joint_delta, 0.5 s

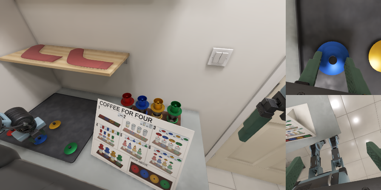R joints 129 50 -77 128 -57 104 -88, 299 -198 414, 0 0 -100, -14 -99 0, 110. L joints 87 91 -108 94 -114 54 92, 316 660 36, 7 29 -95, 97 -25 0, 40. Torso joints 487. Base. Head 15 40. Camera 136 22 619, 74 20 -64, 26 -97 0

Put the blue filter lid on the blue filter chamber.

L500500500500500500500460 B500500500 E499500
